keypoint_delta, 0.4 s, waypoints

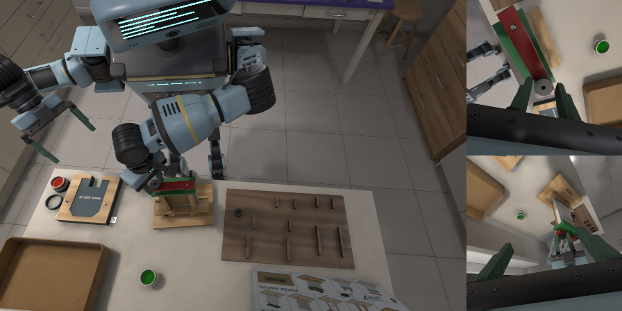R -416 587 384, 47 83 -30, 53 1 85, 110. L -219 699 315, 1 100 -1, -56 -1 -83, 38. Base. Camera 973, 1 86 51, 100 -1 0

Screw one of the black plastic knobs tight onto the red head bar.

R500500500500499501500499501 L501499499533500492464500512 B500500500
